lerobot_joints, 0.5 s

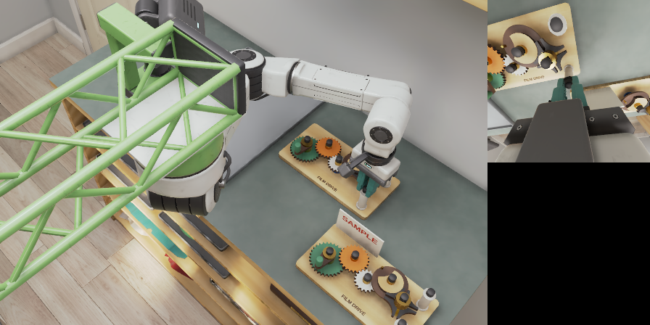R joints -35 75 88 108 -76 -96 -70, 722 -146 914, 0 0 -100, -3 -100 0, 15. Torso joints 404. Base. Camera 50 -431 1916, 42 43 -80, 70 -71 -2
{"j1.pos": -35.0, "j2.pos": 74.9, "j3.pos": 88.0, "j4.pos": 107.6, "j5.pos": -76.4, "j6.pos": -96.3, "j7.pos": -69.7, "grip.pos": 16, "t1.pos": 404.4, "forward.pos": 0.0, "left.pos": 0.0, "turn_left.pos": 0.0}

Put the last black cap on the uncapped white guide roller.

{"j1.pos": -35.0, "j2.pos": 74.9, "j3.pos": 88.0, "j4.pos": 107.6, "j5.pos": -76.4, "j6.pos": -96.2, "j7.pos": -69.6, "grip.pos": 32, "t1.pos": 404.4, "forward.pos": 0.1, "left.pos": 0.0, "turn_left.pos": 0.0}
